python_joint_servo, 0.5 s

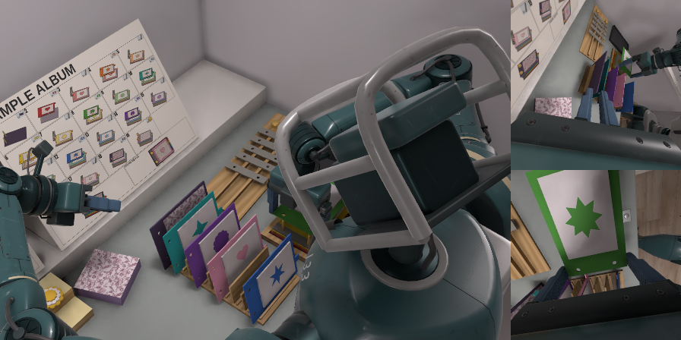R joints 85 59 -98 128 -100 82 -26, 345 -213 80, 0 0 -100, -99 -11 0, 104. L joints 79 23 -73 51 126 -86 -40, 564 64 183, -25 -75 -61, -82 -17 54, 14. Torso joints 375. Base. Camera -147 456 1037, 48 -53 -70, -74 -67 0
right.servo_j([1.483, 1.034, -1.707, 2.240, -1.739, 1.432, -0.460])
right.gripper.move(0.104)
left.servo_j([1.377, 0.407, -1.276, 0.894, 2.203, -1.500, -0.694])
left.gripper.move(0.014)
torso.move(0.375)
base.move(0.000, 0.000, 0.000)

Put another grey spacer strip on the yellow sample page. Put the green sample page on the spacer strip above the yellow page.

right.servo_j([1.441, 1.032, -1.727, 2.226, -1.793, 1.392, -0.470])
right.gripper.move(0.096)
left.servo_j([1.377, 0.406, -1.276, 0.894, 2.203, -1.500, -0.693])
